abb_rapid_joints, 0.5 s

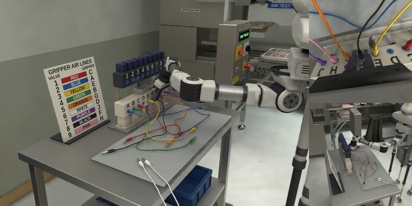R joints -22 93 87 88 -72 -77 -57, 858 -236 109, 43 -10 -90, 20 98 -2, 22. Torso joints 689. Base. Camera 346 1189 652, 32 -88 -35, -94 -34 0
MoveAbsJ [-22.1,93.2,87.3,88.2,-72.1,-77.1,-56.6], vmax, fine, tool0;
g_MoveTo 22.0;
Set_torso [688.7];
Set_base [0.0,0.0,0.0];

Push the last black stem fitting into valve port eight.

MoveAbsJ [-26.1,95.0,85.2,96.0,-72.7,-80.6,-61.2], vmax, fine, tool0;
g_MoveTo 23.2;
